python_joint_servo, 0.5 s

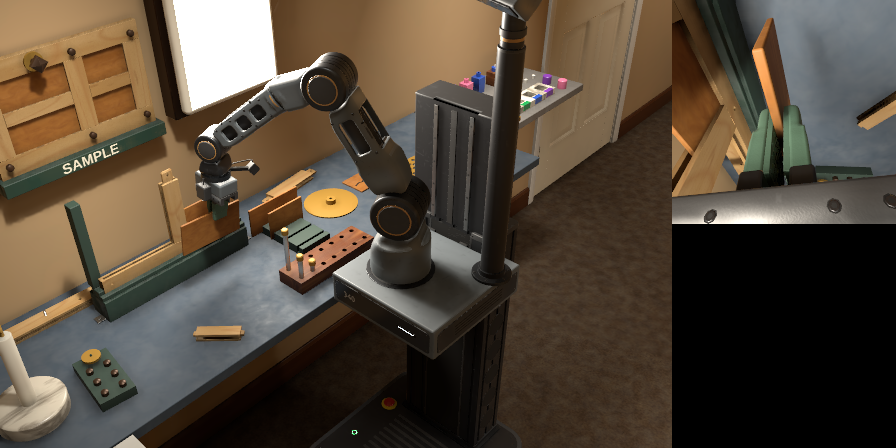R joints 63 21 106 1 47 114, 267 -405 1021, 6 -8 -100, -3 100 -8, 5. Torso joints 542. Base. Camera 1063 882 1964, -56 -61 -56, -71 70 -5
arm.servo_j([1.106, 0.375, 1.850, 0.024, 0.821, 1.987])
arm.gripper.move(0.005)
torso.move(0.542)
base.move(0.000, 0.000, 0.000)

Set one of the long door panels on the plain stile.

arm.servo_j([0.936, 0.642, 1.314, 0.000, 1.160, 2.190])
arm.gripper.move(0.000)
